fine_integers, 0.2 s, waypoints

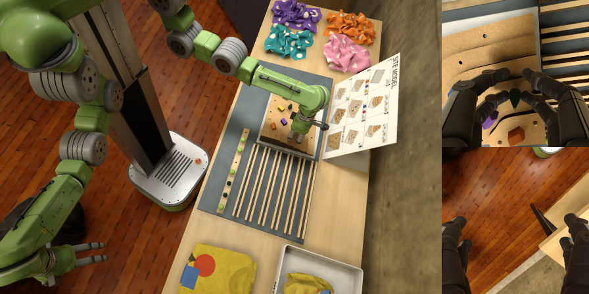R 268 -550 222, 0 0 -100, 54 84 0, 126, tips 18 -74 147, 18 74 147, -18 74 147, -18 -74 147. L 603 241 97, 4 2 -100, 9 -100 -2, 15, tips 19 15 146, 18 -15 147, -18 -16 147, -18 16 147. Base. Camera 608 -349 1028, -22 37 -90, 84 55 1
26765,-54973,22178,-8769,-30135,16,12610,1842,-7383,14667,1842,7365,14673,-1842,7365,14673,-1842,-7365,14673,60251,24110,9739,-31159,-1414,-697,1452,1851,1549,14641,1842,-1503,14656,-1842,-1554,14682,-1842,1559,14691,0,0,0

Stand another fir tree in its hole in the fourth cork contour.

26806,-54954,22167,-8767,-30127,14,12610,1842,-7381,14669,1842,7362,14674,-1842,7362,14674,-1842,-7362,14674,60393,24126,9372,-31179,-1411,-297,1486,1851,1541,14651,1842,-1533,14667,-1842,-1364,14560,-1842,1285,14605,-8,15,2
